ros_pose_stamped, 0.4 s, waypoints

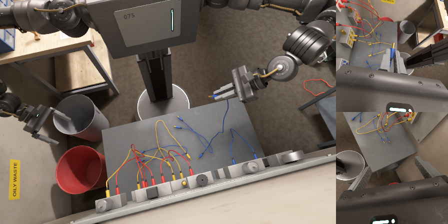R 343 -462 290, 45 59 -67, 89 -29 34, 110. L 406 177 443, -9 -75 -65, -99 11 0, 10. Base. Camera 649 -33 1078, -33 4 -94, 22 97 -4
right_pose: {position: {x: 0.3430, y: -0.4616, z: 0.2903}, orientation: {x: -0.700, y: -0.589, z: -0.394, w: 0.087}}
right_gripper: {position: 0.1100}
left_pose: {position: {x: 0.4055, y: 0.1766, z: 0.4431}, orientation: {x: 0.607, y: -0.676, z: 0.278, w: 0.312}}
left_gripper: {position: 0.0104}
base: {forward: 0.0000, left: 0.0000, turn_left: 0.000}

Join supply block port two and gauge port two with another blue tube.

right_pose: {position: {x: 0.3429, y: -0.4616, z: 0.2899}, orientation: {x: -0.700, y: -0.589, z: -0.394, w: 0.087}}
left_pose: {position: {x: 0.3608, y: 0.1852, z: 0.5643}, orientation: {x: 0.585, y: -0.685, z: 0.282, w: 0.331}}
left_gripper: {position: 0.0000}
base: {forward: -0.0001, left: 0.0000, turn_left: 0.000}
